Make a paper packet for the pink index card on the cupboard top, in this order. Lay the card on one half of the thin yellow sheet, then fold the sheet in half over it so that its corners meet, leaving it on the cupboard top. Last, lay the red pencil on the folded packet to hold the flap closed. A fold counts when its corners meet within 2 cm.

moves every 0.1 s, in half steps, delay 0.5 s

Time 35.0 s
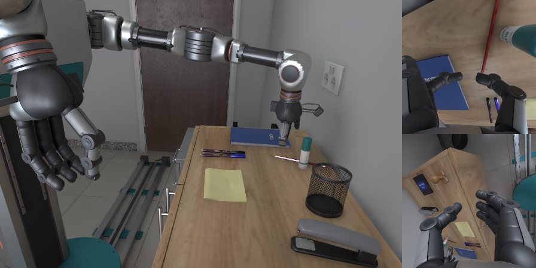C522 R458548334529595489411531535026t500477645i523521647m500521647r477521647e383515286 L570585448507599514457515411022t500521629i523402633m500481630r477397629e500516489

L476494509497422500500
L483496504497424500500
L490496503497424500500i500496496
L494498499499422498500
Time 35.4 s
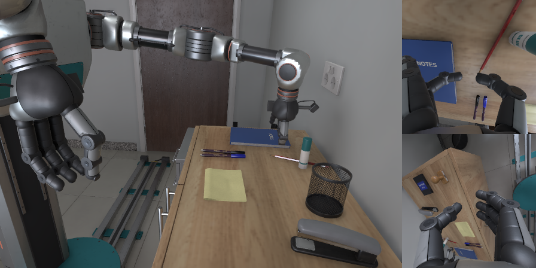C522 R458548334529595489411531535026t500477645i523521647m500521647r477521647e383515286 L566584450502599514490515402022t500521629i523402633m500481631r477398629e500516494

L496498498499422498500
L496498495499422498500
L498498494499424498500
L502500493498424501500i500496496
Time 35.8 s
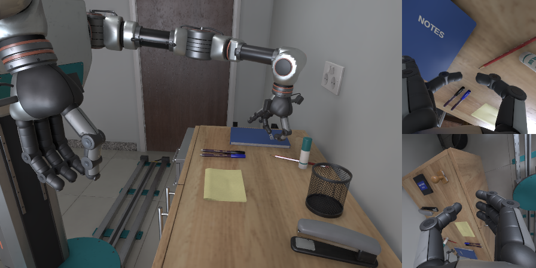C522 R458548334529595489411531535026t500477645i523521647m500521647r477521647e383515286 L560583452495599511546512412022t500521629i523401632m500481631r477398629e501516500

L506502492498422501500
L508504488500422500500
L510504487502424499500
L511504485500424500500i500496496
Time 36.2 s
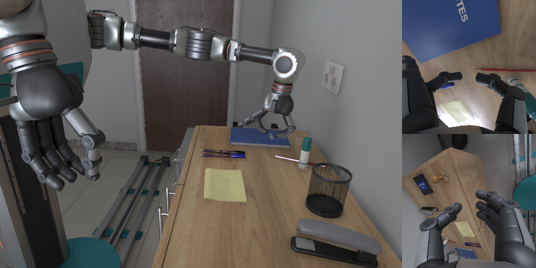C522 R458548334529595489411531535026t500477645i523521647m500521647r477521647e383515286 L559582452492600505588510453022t500521629i523402633m500481631r477398629e500517502

L513504484499422498500
L517506483499422498500
L523508481500424500500
L525510477500432500500i500496496
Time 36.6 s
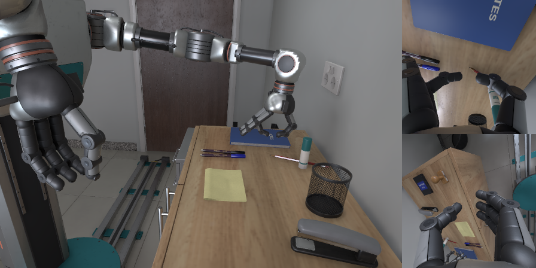C522 R458548334529595489411531535026t500477645i523521647m500521647r477521647e383515286 L560583450490600499599510509022t500521629i523402633m500481631r477398629e500518501

L526510478500440500500
L519506485500462500500i500494494
L508502494
hold
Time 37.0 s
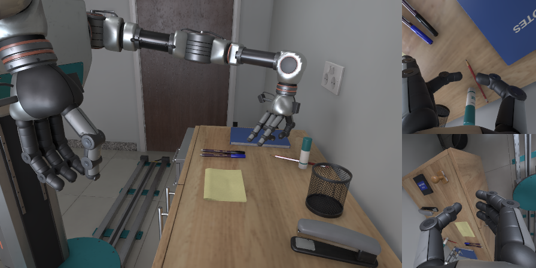C522 R458548334529595489411531535026t500477645i523521647m500521647r477521647e383515286 L563584446493600494578509562022t500521629i523402633m500481631r477398629e500519498

Li500496496
hold
hold
L502520499
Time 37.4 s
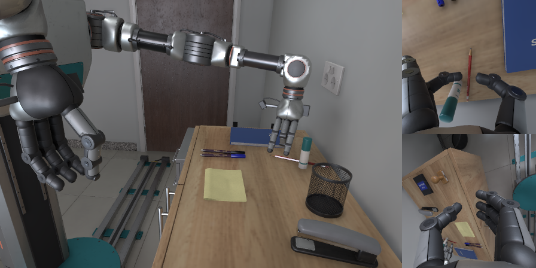C522 R458548334529595489411531535026t500477645i523521647m500521647r477521647e383515286 L568586442495600491545510589022t500521629i523402633m500481631r477398629e500520488

L500538497
L500544497i500496496
L502540499
L500530500
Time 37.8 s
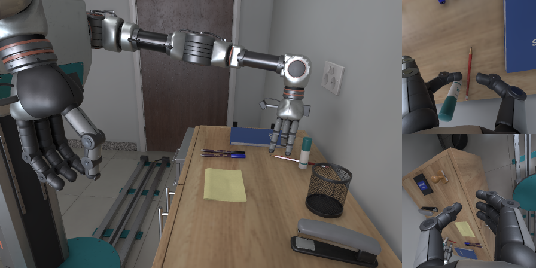C522 R458548335529595489411531535026t500477645i523521647m500521647r477521647e383515286 L568586442495600491544510589022t500521629i523401633m500481631r477398629e500519488

L500522500
L499512498i500496496
L500504500
hold
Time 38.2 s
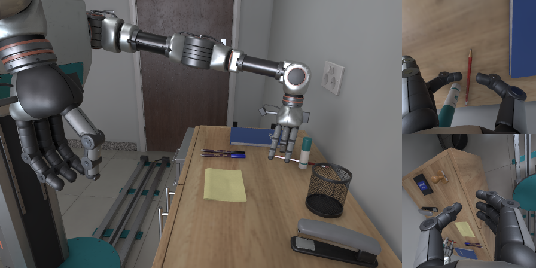C522 R458548334529595489411531535026t500477645i523521647m500521647r477521647e383515286 L568592441495600491544510589022t500521629i523402633m500481631r477398629e499522485

hold
L500500500i500494494
L500502500
Li500496496
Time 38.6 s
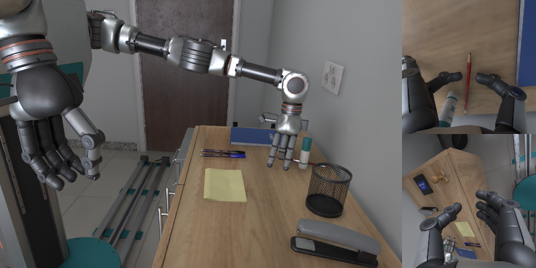C522 R458548334529595489411531535026t500477645i523521647m500521647r477521647e383515286 L568597441495600491545510589022t500521629i523402633m500481631r477398629e498525482

Li500496496
hold
Li500496496
hold
L500502500
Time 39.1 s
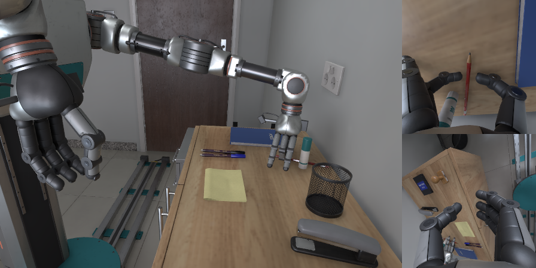C522 R458548334529595489411531535026t500477645i523521647m500521647r477521647e383515286 L568597441495600491545510589022t500521629i523401632m500481631r477398629e498525483

hold
Li500496496
hold
L500502500
Lt500500501
Lt500498501m500503500
Lt500495501m500505500
Lm500505500
Lt500496500m500505500
Lt500497500m500505500
Lt500497500m500505500
Lt500497500m500505500
Lt500496500m500505500
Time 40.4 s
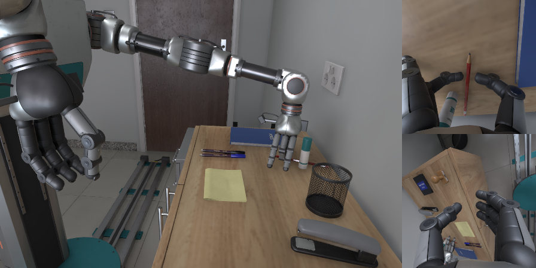C522 R458548334529595489411531535026t500477645i523521647m500521647r477521647e383515286 L568597442496600492545510589017t500518629i523402633m500484631r477398629e498525482

Lt500496500m500505500
Lt500496500m500504500
Lt500501500m500501499
L500502500t500499499i500497497m500504497r500502502
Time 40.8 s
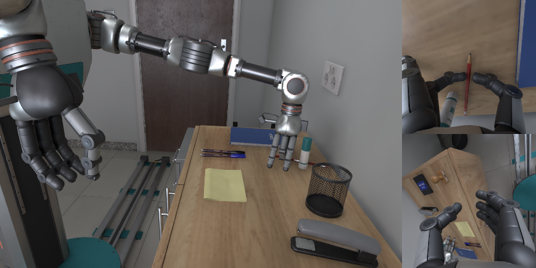C522 R458548334529595489411531535026t500477645i523521647m500521647r477521647e383515286 L568598441495600491545510589008t500515629i523402633m500489631r477398629e498525482

Lt500499498i500501500m500505496r500506505
L500502500t500497498i500503502m500506497
Li500503502m500505498r500506505
L500502500i500501501r500506505
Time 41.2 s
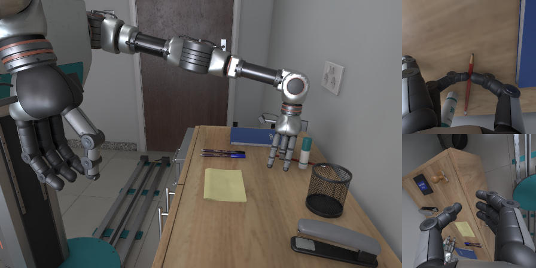C522 R458548334529595489411531535026t500477645i523521647m500521647r477521647e383515286 L568598441495600491545510589001t500512629i523402633m500493632r477398629e498525482

Li500499499r500506505
Li500498499r500504503
L500504500
Li500502501
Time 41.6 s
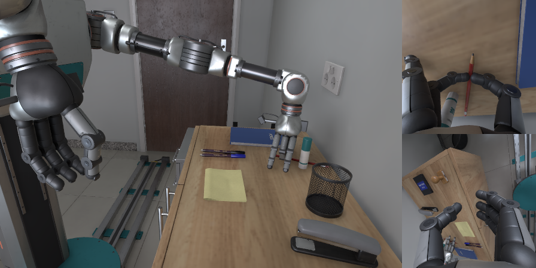C522 R458548334529595489411531535026t500477645i523521647m500521647r477521647e383515286 L568598441495600491545510589000t500512628i523408638m500494630r477403634e498525482

hold
hold
L500496500t500498499i500503502
L500490500i500504502
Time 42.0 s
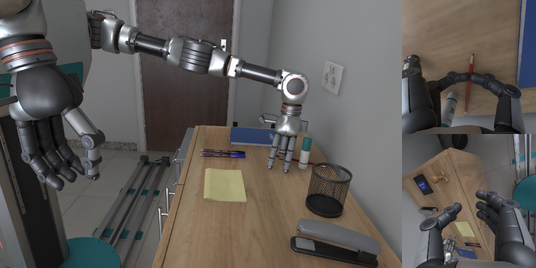C522 R458548334529595489411531535026t500477645i523521647m500521647r477521647e383515286 L568598441495600491545510589000t500512628i523408638m500494630r477408638e498525482

L500482500
L498476501
L490460503t500497499i500503501
L478448511
L458448521500498500500
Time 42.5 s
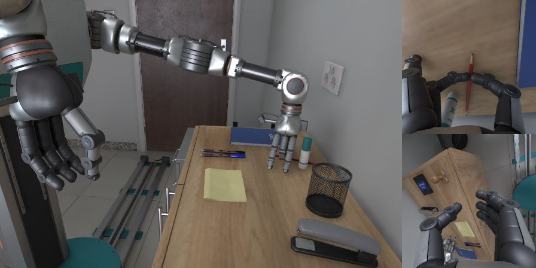C522 R458548334529595489411531535026t500477645i523521647m500521647r477521647e383515286 L568598441495600491545510589000t500512628i523411640m500494630r477408638e498525483

L440456531
L427466537
L423476535498502501500
L424484524500510503500
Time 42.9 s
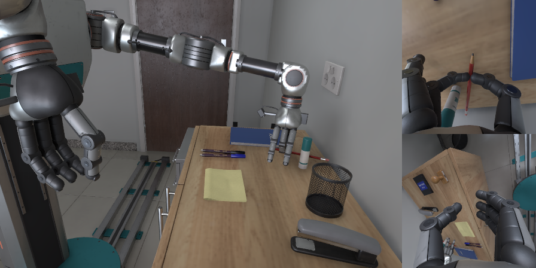C522 R458548334529595489411531535026t500477645i523521647m500521647r477521647e383515286 L567590442496600492545509589000t500512629i523416642m500494630r477408638e499523488

L430488506500520503500
L446494485500528503500
L463500468501534502500
L474504456501538502500
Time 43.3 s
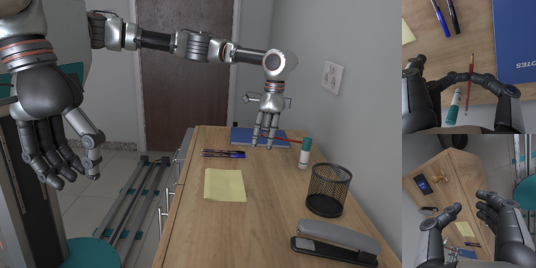C522 R458548335529595489411531535026t500477645i523521647m500521647r477521647e383515286 L554581448497600492544509589000t500512629i523417643m500494631r477408638e499520511

L479504452500538503500
L480504454500536503500
L480504457500536500500
L480504457500536500500
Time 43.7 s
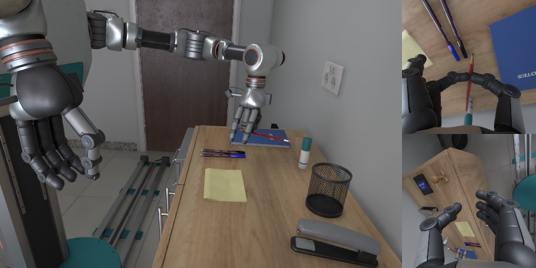C522 R457548335529595489411531535026t500477645i523521647m500521647r477521647e383515286 L540579448495600492558509581000t500512629i523417643m500494631r477408638e497519522

L480504457500536500500
L479504455500538500500
L479504455500538500500
L479504455500536500500
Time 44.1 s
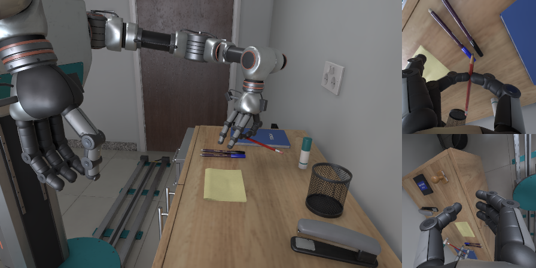C522 R458548334529595489411531535026t500477645i523521647m500521647r477521647e383515286 L536580439492600494578510562000t500512629i523417643m500494631r477408638e499520515

L480506457499536498500
L480508457499536498500
L480510457500534500500
L482522463500530500500
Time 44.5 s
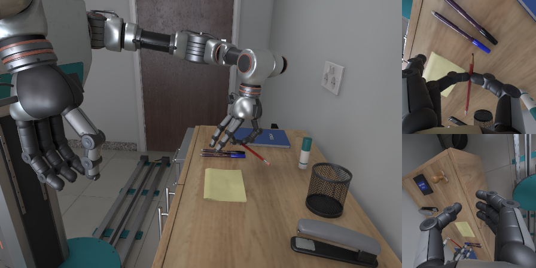C522 R458548334529595489411531535026t500477645i523521647m500521647r477521647e383515286 L531581429491600497592509537000t500512629i523417643m500494631r477408638e500520507

L487536472500524500500
L493540485500512500500
L499534496500504500500
L501520502
